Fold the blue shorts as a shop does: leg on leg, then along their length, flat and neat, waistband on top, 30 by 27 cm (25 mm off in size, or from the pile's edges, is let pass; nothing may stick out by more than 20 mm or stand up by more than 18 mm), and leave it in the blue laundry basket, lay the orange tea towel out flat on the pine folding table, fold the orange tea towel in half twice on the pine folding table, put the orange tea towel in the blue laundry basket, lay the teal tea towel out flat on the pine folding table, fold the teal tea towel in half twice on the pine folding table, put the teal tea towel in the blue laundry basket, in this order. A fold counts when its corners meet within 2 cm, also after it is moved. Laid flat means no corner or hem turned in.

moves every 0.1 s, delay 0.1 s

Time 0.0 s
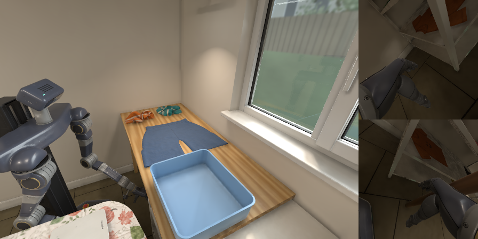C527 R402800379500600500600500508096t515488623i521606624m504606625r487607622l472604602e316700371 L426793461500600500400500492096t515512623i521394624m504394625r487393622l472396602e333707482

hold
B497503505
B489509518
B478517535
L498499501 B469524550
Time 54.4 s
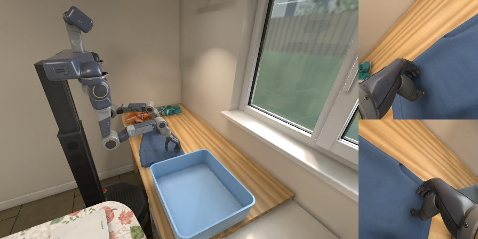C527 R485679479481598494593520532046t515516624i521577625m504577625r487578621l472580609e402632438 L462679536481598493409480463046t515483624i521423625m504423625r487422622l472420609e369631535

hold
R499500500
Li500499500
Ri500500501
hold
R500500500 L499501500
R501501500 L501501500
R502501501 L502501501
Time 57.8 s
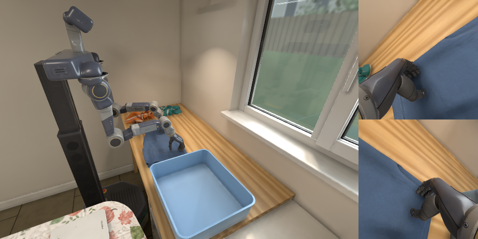C527 R492679481480598494593521532047t515516624i521577625m504578625r487578621l472580609e408632443 L468679539481598492409480463046t515483624i521422625m504423625r487422622l472420609e376630536

L500500500
R499500500 Lm500499500
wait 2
R500500501m501500500 L500500501i501499501
R501500501 L501500501
R501500501 L502500501i501499501m501499501
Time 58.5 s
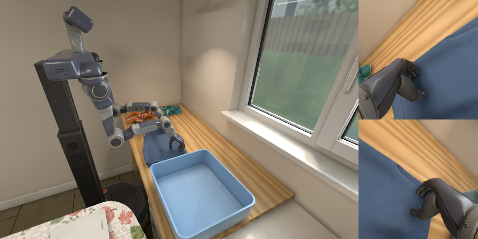C527 R492679481480598493593521532046t515516624i521577625m504577626r487578621l472580609e408632443 L469679539481598493409480463046t515483624i521423626m504423625r487422622l472420609e376630536

R502500501m500501500 L502500501i500499500
hold
R501500501m499501500 L501500501m500499500
R502500501 L502500501i500498500
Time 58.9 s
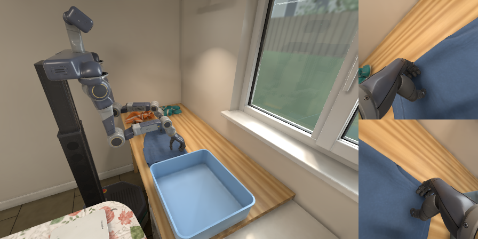C527 R493679482480598493593521532046t515516624i521577625m505577625r487578621l472580609e409631444 L469679539481598492409480463045t515483624i521424626m504423626r487422622l472420609e377630536

Rm499502500 Li500497500
R501500500 L501500500
R501500500i501502500 L502500501
R502500501i501502501 Li499497500m500499500
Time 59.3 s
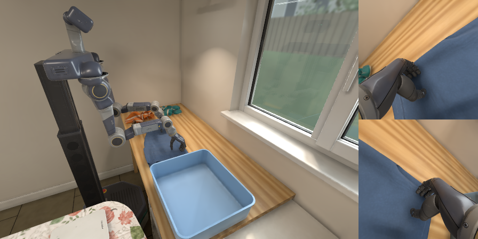C527 R494679482480598493593521532046t515516624i521577625m504577625r487578621l472580609e409631445 L470679539481598492409480463046t515483624i521423626m504423625r487422622l472420609e378629536

Rm500501501 L501500501
R501500501 L501500501
R501500501 L501500501
R501500501i500502500m501501500 L501500501
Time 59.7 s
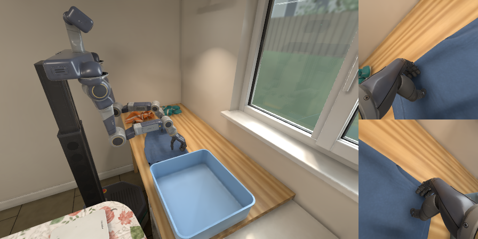C527 R495679482480598494593521532046t515516624i521577626m504578626r487578621l472580609e410631445 L471679540481598493409480463046t515483624i520422625m504423625r487422622l472420609e379629536

R502500501 L502500501
hold
R501500500 L502499500i501498500
R501500500 L502499501
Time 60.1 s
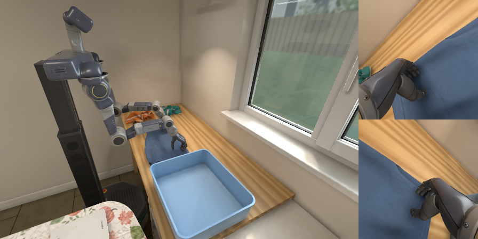C527 R495679483480598493593521532046t515516624i521577626m504578625r487578621l472580609e411631446 L472679540481598492409480463046t515483624i520422625m504423625r487422622l472420609e380629537

R502500501i500502499 L501500501
R502500501i499502499 L501500501i500499500
R501500500 L501500500
R501500500 L501500500i500499500
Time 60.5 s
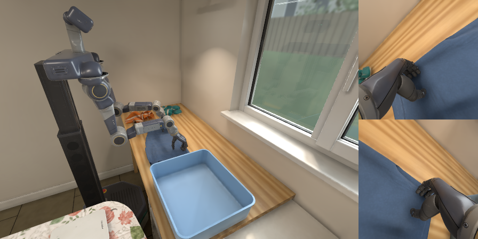C527 R496679483480598493593521532047t515516624i521578625m504577625r487578621l472580609e412631446 L473679541481598493409480463046t515483624i521422625m504423625r487422622l472420609e380629537

R502500501m499501500 L501500501
L502500501i500499500
R502500500
R502500500i500501501 L501499501m499500500
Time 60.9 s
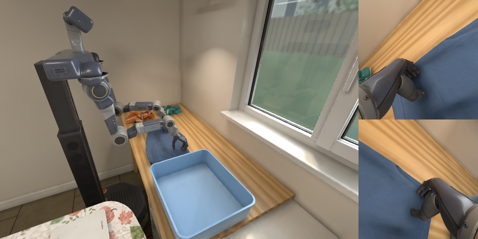C527 R497679483480598493593521532047t515516624i521578625m504577625r487578621l472580609e412631447 L474679541481598493409480463046t515483624i521423625m504423625r487422622l472420609e381628537

R502499501 L502500501
Ri501501501 L502500501
R501500500
R501500500 L501500500
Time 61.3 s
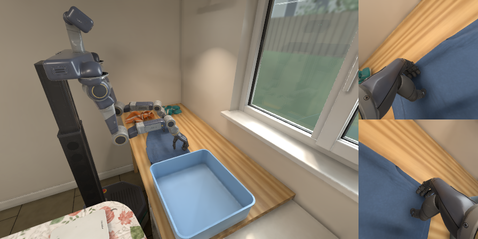C527 R498679484480598493593521532047t515516624i521578626m504578625r487578621l472580609e413630447 L475679541481598493409480463046t515483624i521423625m503423625r487422622l472420609e382628537

R501500501i500501500m501500500 L501500500m501499500
hold
hold
Rm500500501
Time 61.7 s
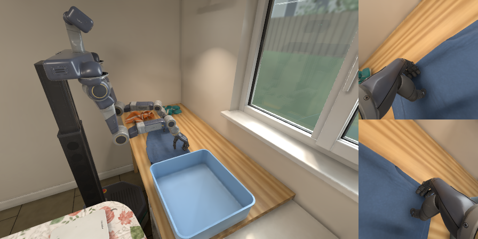C527 R499679484480598493593521532046t515516624i521577626m504577626r487578621l472580609e414630448 L475679541481598493409480463046t515483624i521423625m504423625r487422622l472420609e382628537

hold
R500500500 L500500500
R501500500i500502500 L501500501
R502500501 L502499501i500499501
R502500501m500501500 L502500501
R502500501 L502500501
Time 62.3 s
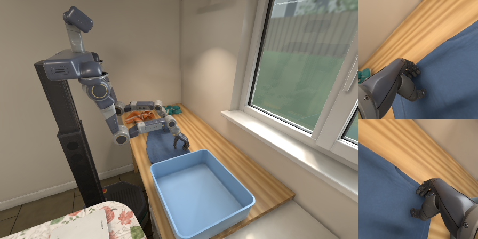C527 R500679484480598494593521532046t515516624i521577625m504576626r487578621l472580609e414630448 L476679542481598493409480463046t515483624i521423626m504423625r487422622l472420609e383628537

R501500501i500502500m500502500 L502500501
R501500501 L502500501i500498500
R502500501 L502500501
R502500501i500502500 L501500501i500497500
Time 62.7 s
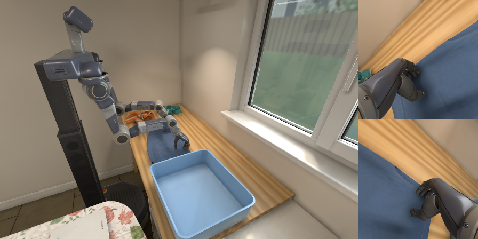C527 R501679485480598493593521532046t515516624i521577625m504577625r487578621l472580609e415630449 L477679542481598493409480463045t515483624i521424626m504423625r487422622l472420609e384627538

R502500501 L501500501m499499501
R502500501 L502500501
R502500501m499502500 L502500501
R502500501 L502500501
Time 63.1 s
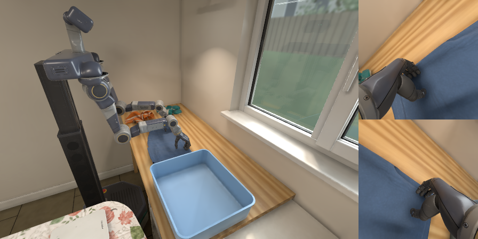C527 R502679485480598493593521532046t515516624i521577625m504577625r487578621l472580609e416630449 L478679543481598492409480463046t515483624i521423626m504423626r487422622l472420609e385627538

R502500501 L502500501i500498499
L502500501m500498500
R501500501m500501500 L502500501
R502500501 L502499501
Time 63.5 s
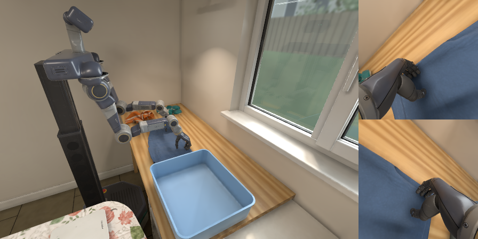C527 R503679485480598493593521532047t515516624i521577625m503578625r487578621l472580609e417629450 L479679543481598492409480463046t515483624i521422625m504423625r487422622l472420609e386626538

R502500501 L501499501m501498500
R502500501m501501500 L501500501i500499501
R502499501 L502500501
R502499501 L502499501i500500501
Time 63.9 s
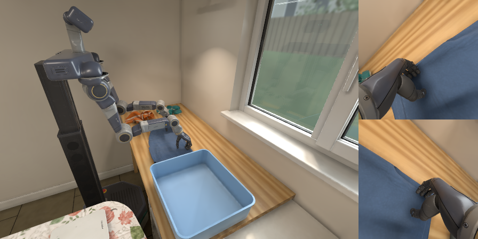C527 R504679486480598493593521532047t515516624i521577625m504578625r487578621l472580609e418629451 L480679544481598492409480463046t515483624i521422625m504422625r487422622l472420609e388626538

R502500501 L502500501
R502500501 L502500501
L502500501
R501500501m500500501 L502500501
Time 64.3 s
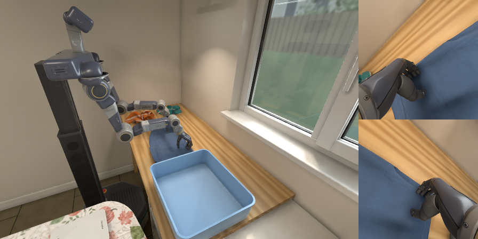C527 R505679486480598493593521532047t515516624i521578625m504578625r487578621l472580609e419628451 L482679544481598492409480463046t515483624i521423626m504422625r487422622l472420609e389625538

R502500501 L502499501m499499500
R502500501 L502500501i501498500
R502500501 L501500501m499500500
R502500501 L501500501
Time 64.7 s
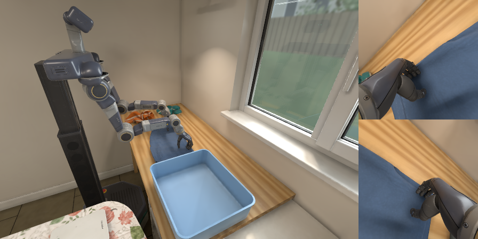C527 R506679487480598493593521532046t515516624i521577625m504577625r487578621l472580609e420628452 L483679544481598492409480463046t515483624i521423626m504422625r487422622l472420609e390625539

R502500501i500501501m499501500 L502500501
R502500501 L502499501
R502500501 L502499501
R502500501 L502500501i500498500
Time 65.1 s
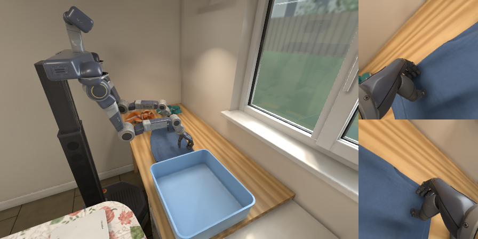C527 R507679487480598493593521532046t515516624i521576626m504577625r487578621l472580609e421628453 L484679545481598492409480463046t515483624i522423626m503422625r487422622l472420609e391624539

R502500501 L502500501m501500501
Ri501503500
Li499497500
Rm501501500
Lm500499500
Ri500503499
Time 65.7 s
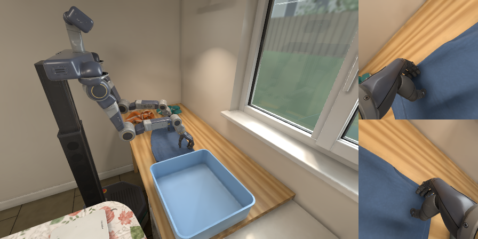C527 R508679488480598493593521532046t515516624i522577626m504577625r487578621l472580609e422627453 L485679545481598493409480463046t515483624i521422625m504423626r487422622l472420609e392624539

R499494500 L499494500i500499500
R499484500 L499484500
R499477500500499499500i500501500 L499478500
R497476499500498499500i500499500 L497478500500500499500i500501500m500500499
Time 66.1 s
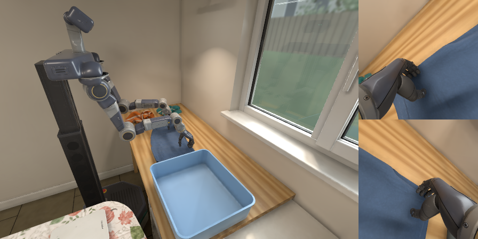C527 R508673488481598493593520532048t515516624i521579625m504578625r487578621l472580609e422627453 L485673545481598493409480463047t515483624i521421625m504422626r487422622l472420609e392624539

R494477496501496498500 L493479501501499498500
R491477494501494497500i500498500m500499500 L487479502501499497500
R487477490501494497500 L481479502501499497500i500501500
R482477485502494498500 L474480503502499497500
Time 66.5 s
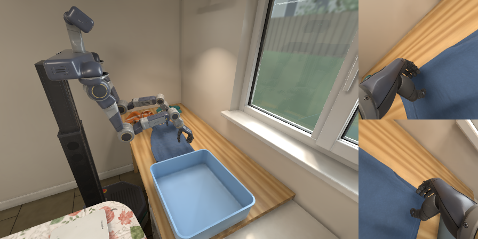C527 R505663485485599493591516539047t515516624i521578625m504577625r487578621l472580609e419629451 L480664546485599494409484461046t515483624i521422625m504422625r487422622l472420609e386626539

R477478481502494498500 L467482505502500497500
R472480478502494497500 L460484506501500497500
R469483474502494497500 L455486507501499497500
R467486472501494497500 L451488508502499498500
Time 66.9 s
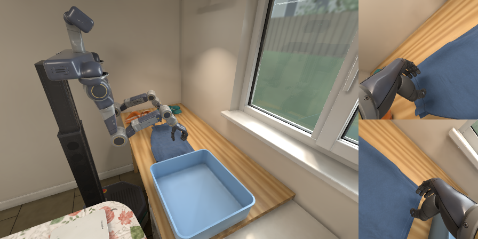C527 R493655476491599495587510548046t515516624i521577625m504577625r487578621l472580609e409632443 L463657549491600496409490460046t515483624i521422625m504422625r487422622l472420609e371631536

R465490471501495498500 L449491508502499498500
R465493470501495498500 L449494508501499498500
R467495472501495498500 L452496508501500498500
R470497475501496499500 L457498508
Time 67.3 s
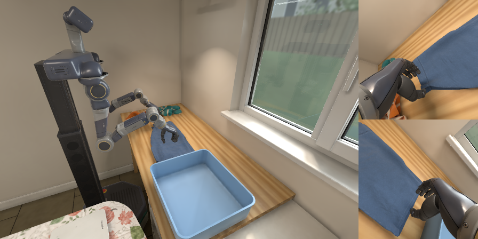C527 R478651463495600496583506555046t515516624i521577625m504577625r487578621l472580609e393632432 L441654553495600498409494459046t515483624i521422625m504422625r487422622l472420609e350632529

R478499482 L469499505500500499500
R490500492500499500500 L486499502
L498500501
hold
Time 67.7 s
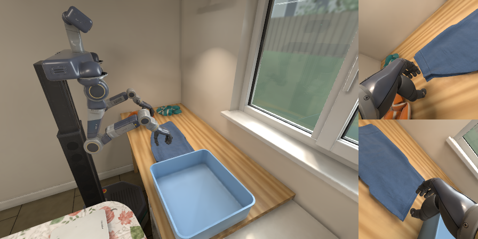C527 R472651459496600497582505557046t515516624i521577625m504577625r487578621l472580609e387631429 L433654555496600498409495459046t515483624i521423625m504422625r487422622l472420609e343631525

hold
hold
L498499499
L498499499
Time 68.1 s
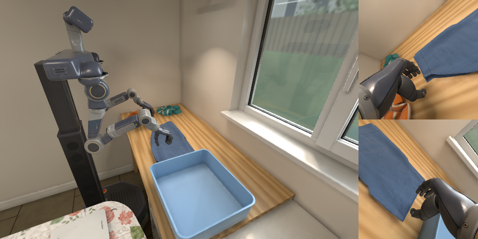C527 R472651459496600497582505557046t515516624i521577625m504577625r487578621l472580609e387631429 L434654555496600498409495459046t515483624i521423625m504422625r487422622l472420609e343631525

hold
R499500500
hold
hold
L508502504t500496500i500504500m500504500r500504500l500504500
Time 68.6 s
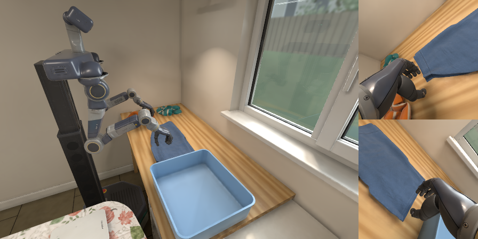C527 R472651459496600497582506557046t515516624i521577625m504577625r487578621l472580609e387631429 L434654555496600498409495459046t515483624i521423625m504422625r487422622l472420609e343631525

L517505508i500505500m500510500r500505500l500505500
L521508510501499499500t500496500i500505500m500506500r500505500l500505500
L520509509t500497500i500505500m500504500r500505500l500505500
L518509508t500497500i500505500m500502500r500505500l500505500
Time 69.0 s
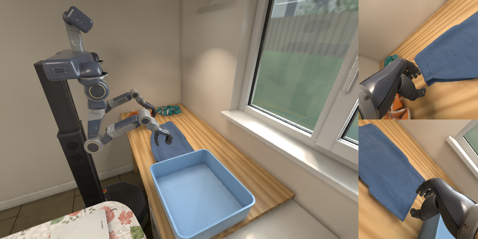C527 R472651459496600497582506557046t515516624i521577625m504577625r487578621l472580609e387631429 L440656558496600498409496458037t515480624i521427625m504430625r487426622l472425609e349632528

L517510508501500499500t500497500
L516511508t500497500
L516512507t499500500m500499500
L516513507500500498500t500497500i500503500m500501500
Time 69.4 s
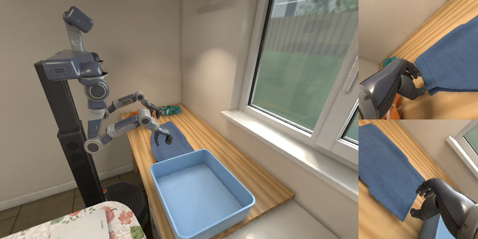C527 R472651459496600497582505557046t515516624i521577625m504577625r487578621l472580609e387631429 L449661562497600499409497458030t516476624i521432625m504432625r487431622l472430609e357632531

L515514506t500498500i501500500
L514515507501500499500t500497500i500502500m500501500
L514516507501500499500t500492499i500504499m500502500
L512518505t499500500i500499500m500500501
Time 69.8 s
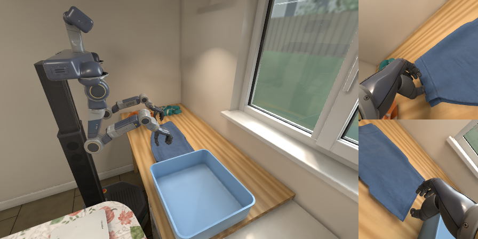C527 R472651459496600497582505557046t515516624i521577625m504577625r487578621l472580609e387631429 L457668565498600500409498458026t515474624i521434625m504432625r487431622l472430609e361632533

L510519504501500498500
L502519501t500504501m500499500
L494517498
L487511494
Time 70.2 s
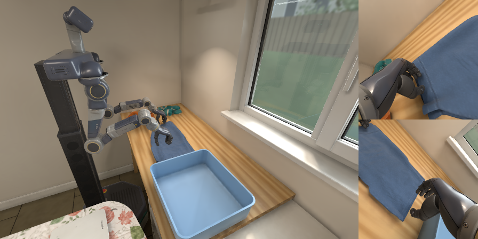C527 R472651459496600497582506557046t515516624i521577625m504577625r487578621l472580609e386631429 L460677566500600500409500458027t515474624i521432625m504432625r487431622l472430609e361632533

L482505491
L479502490
L478501490
L486500494
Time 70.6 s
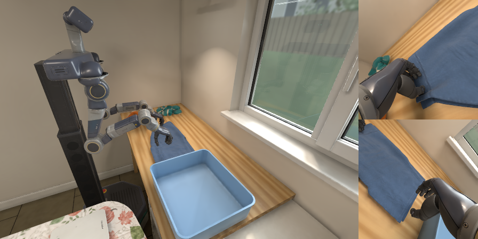C527 R472651459496600497582506557046t515516624i521577625m504577625r487578621l472580609e386631429 L452679563500600501409500458027t515474624i521432625m504432625r487431622l472430609e352632529

hold
L499500499
hold
hold
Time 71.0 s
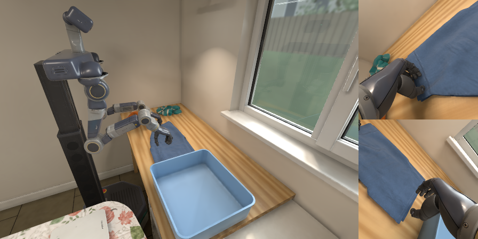C527 R472651459496600497582506557046t515516624i521577625m504577625r487578621l472580609e387631429 L450679562500600501409500458027t515474624i521432625m504432625r487431622l472430609e351632529

L499501500
L499504500
L499504500
L499503500
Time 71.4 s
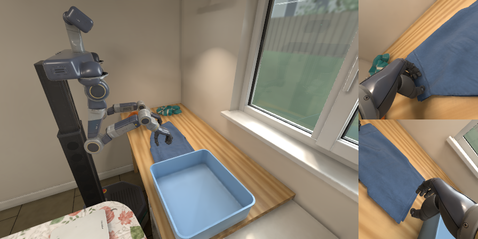C527 R472651459496600497582505557046t515516624i521577625m504577625r487578621l472580609e387630429 L450680562500600501409500458027t515474624i521432625m504432625r487431622l472430609e351632529

L499503499
L499503499
hold
Lm499500501
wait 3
L498498500m500499500
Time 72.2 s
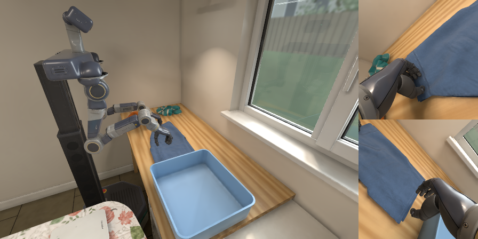C527 R472651459496600497582505557046t515516624i521577625m504577625r487578621l472580609e387631429 L450680562500600501409500458027t515475624i521433625m504433625r487431622l472430609e351632529

L497496499
L496497498
L494498497t500500499
L492499496
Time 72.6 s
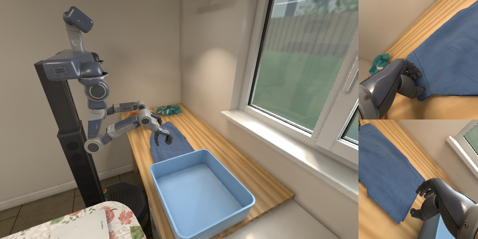C527 R473651459496600497582506557046t515516624i521577625m504577625r487578621l472580609e387631429 L449679561500600500409500458027t515474624i521432625m504432626r487431622l472430609e350632528

L492499496
L493502497t500501500
L495504498m500501500r500503500l500502500
Lt500497500i500503499m500502499r500506500l500506500
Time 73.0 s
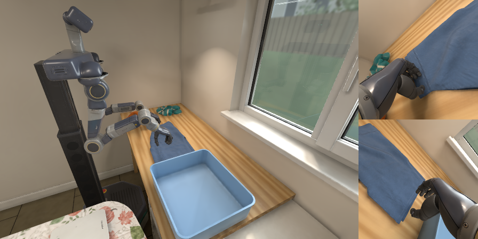C527 R472651459496600497582505557046t515516624i521577625m504577625r487578621l472580609e387631429 L446680560500600501409500458027t515473623i521432625m504432626r487431622l472430609e347631527

Lt500495499i500504499
Lm500502499
L499501500t500498500r500502500
hold
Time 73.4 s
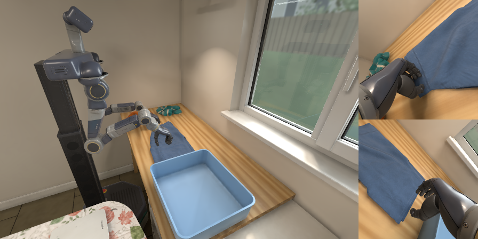C527 R472651459496600497582506557046t515516624i521577625m504577625r487578621l472580609e387631429 L446680560500600501409500458020t515469623i521435625m504433625r487437622l472436609e347631527

Lt500501500
L499501500t500502501i500500501r500501500l500501500
L499502499t500503501m500501501
L499503499
Lm500502500r500501500l500502500
Lt500501500r500502500
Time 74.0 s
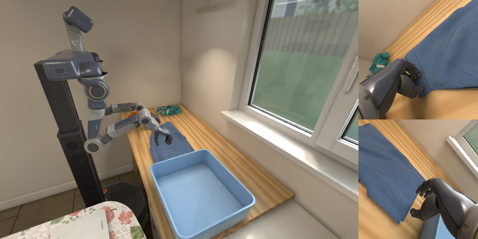C527 R472651459496600497582505557046t515516624i521577625m504577625r487578621l472580609e387630429 L446680560500600501409501458021t515471624i521436625m504434625r487439622l472437609e347631527

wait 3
Lt501495499i500503499m501503500
L498502500t501485496i500508498m501505499
L499502500t503475492i499513496m501508498
L500502500t503476491i499513496m500508498r500501500l500501500
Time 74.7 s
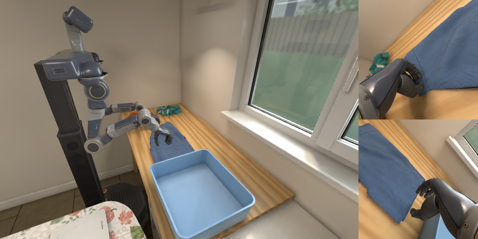C527 R472651459496600497582506557046t515516624i521577625m504577625r487578621l472580609e387631429 L446681560500600501409500458004t516459621i521442624m504438624r487441622l472438609e347631527

L500502500t502485494r500502500l500502500
L500502500t501490497i500508498r500503500l500503500
L500502501t501494498i500507498l501503500
L500502501t500496499i500506499m500503500r500503500l501503500
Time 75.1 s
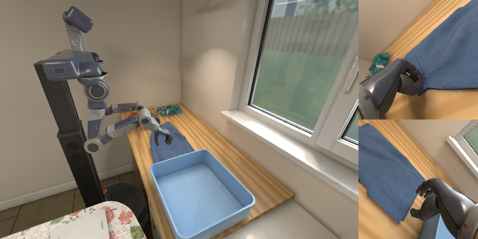C527 R472651459496600497582505557046t515516624i521577625m504577625r487578621l472580609e387631429 L447681560500600501409500458000t516457621i521443624m504442624r487444622l472442609e348632527

Lt500499500i500504499m500502500
Lt500502501i500502499m500501500r500502500l500502500
Lt499503501i500501500m500501500
L499503500t499504502i500500501m500500501
Lt499504502i500499501
Lt500504502r500501500l500501500
hold
Lt500504501i500497501m500498501r500499500l500499500
Lt499508501i500493501m500494501r500493500l499493501
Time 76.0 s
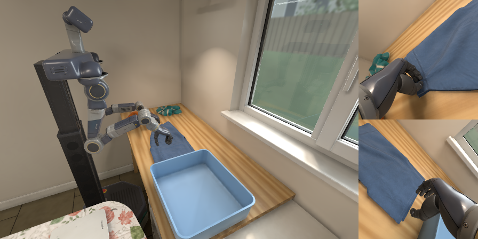C527 R472651459496600497582505557046t515516624i521577625m504577625r487578621l472580609e387631429 L447681560500600501409501458002t516461623i521445624m504443624r487447622l472445609e348632527

Lt499512501i500488501m500490501r500487500l500488500
Lt500513501i501487501m500489501r500490500l500491500
Lt500513501i501488501m500489501r500491500l500490499
Lt500511501i501490501m500491501r500495500l500494500
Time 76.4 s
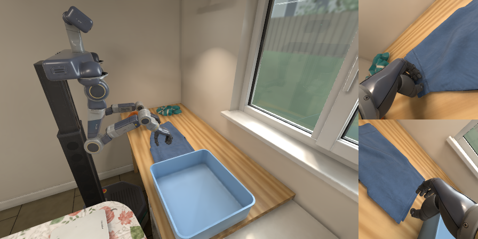C527 R472651459496600497582505557046t515516624i521577625m504577625r487578621l472580609e387631429 L447681560500600501409500458019t515469623i521436624m504435624r487435622l472434609e348632527

Lt500510501i500492501m500493501
Lt500510502i500492502
L498503499t500510502i500492502m499495502
L498502499t500505501i500494501m500496501r500502500l500502500
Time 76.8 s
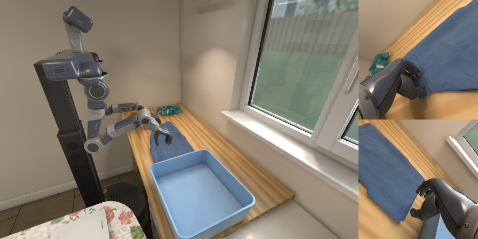C527 R472651459496600497582505557046t515516624i521577625m504577625r487578621l472580609e387631429 L447681560500600501409500458028t515474624i521432625m504431624r487431622l472429609e348632527

Lt500497500i500499500m500500501r500504500l500505500
L497503499t501493499i500503500m500502500
L497502499t501491499i500504500
Lr500502500
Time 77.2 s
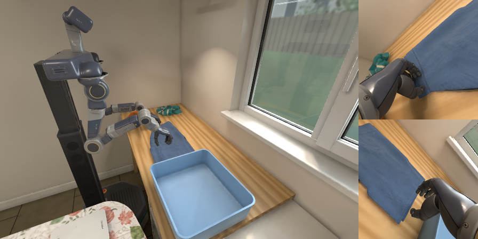C527 R472651459496600497582505557046t515516624i521577625m504577625r487578621l472580609e387631429 L446681560500600501409501458027t515473624i521431625m504430625r487434622l472433609e348632527

Lt500497500m500502500r500502500l501501500
Lt500501500m500502500r500503500l501502500
hold
Lt500502500i500501500l500502500
Lt500503501
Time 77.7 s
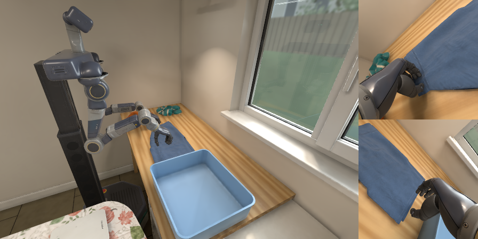C527 R472651459496600497582505557046t515516624i521577625m504577625r487578621l472580609e387631429 L446680560500600501409501458022t515470624i521434625m504432625r487438622l473436609e347631527

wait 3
L498491500
L497480499t500502500
L497472498500496500500r500501500
L496468495500493500500t500505500i500497500m500498500r500493500l500492500
